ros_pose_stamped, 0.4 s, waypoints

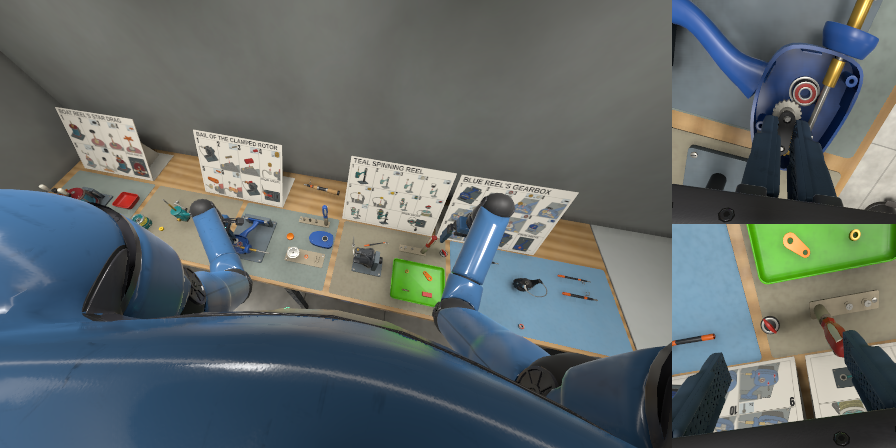R 511 -341 204, 0 0 -100, 0 100 0, 94. L 389 531 82, 0 0 -100, -99 -13 0, 13. Base. Camera 94 14 936, 47 10 -88, 21 -98 0
right_pose: {position: {x: 0.5108, y: -0.3405, z: 0.2037}, orientation: {x: 0.000, y: -1.000, z: 0.000, w: 0.000}}
right_gripper: {position: 0.0940}
left_pose: {position: {x: 0.3887, y: 0.5310, z: 0.0815}, orientation: {x: 0.752, y: -0.659, z: -0.002, w: 0.000}}
left_gripper: {position: 0.0126}
base: {forward: 0.0000, left: 0.0000, turn_left: 0.000}

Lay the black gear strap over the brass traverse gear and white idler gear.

right_pose: {position: {x: 0.5100, y: -0.3401, z: 0.2040}, orientation: {x: 0.000, y: -1.000, z: 0.000, w: 0.000}}
left_pose: {position: {x: 0.3886, y: 0.5308, z: 0.0817}, orientation: {x: 0.752, y: -0.659, z: -0.001, w: 0.000}}
left_gripper: {position: 0.0276}
base: {forward: 0.0002, left: 0.0004, turn_left: 0.000}
